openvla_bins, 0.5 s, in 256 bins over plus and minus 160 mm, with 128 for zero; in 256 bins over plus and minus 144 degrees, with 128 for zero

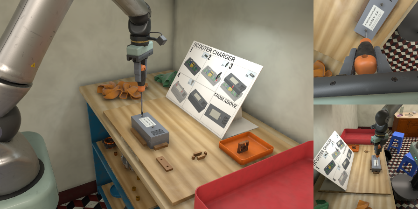R -58 -102 993, 0 89 45, -43 40 -81, 32. Camera 1391, 1 -89 -45

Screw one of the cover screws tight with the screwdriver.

128 129 127 128 81 104 51
